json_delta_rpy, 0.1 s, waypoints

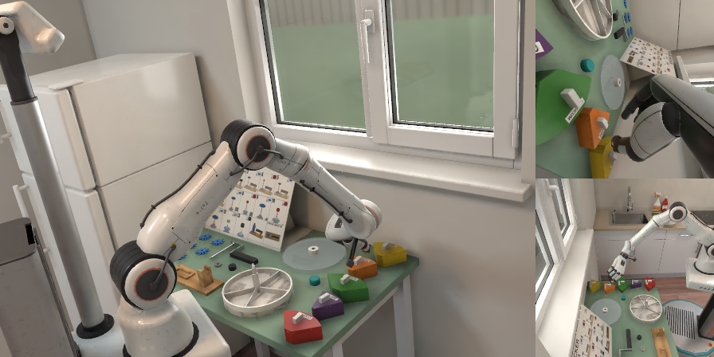R 738 224 114, 61 27 -74, -36 93 5, 23, tips 21 35 176, 22 97 178, 9 62 106, -14 57 94, -30 55 85. Base. Camera -69 -1045 957, 37 86 -36, 88 -44 -15

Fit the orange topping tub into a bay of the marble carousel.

{"arm": {"position": {"x": 2.9, "y": 9.7, "z": -21.2}, "grip": 0.11, "thumb": {"thumb_x": 0.0, "thumb_y": 5.0, "thumb_z": 0.0}, "index": {"index_x": 0.0, "index_y": -5.0, "index_z": 0.0}, "middle": {"middle_x": -0.1, "middle_y": -0.1, "middle_z": 0.0}, "ring": {"ring_x": 0.1, "ring_y": 0.0, "ring_z": 0.5}, "little": {"little_x": 0.4, "little_y": -0.2, "little_z": 0.4}}, "base": {"forward": 0.2, "left": -0.1, "turn_left": 0.0}}
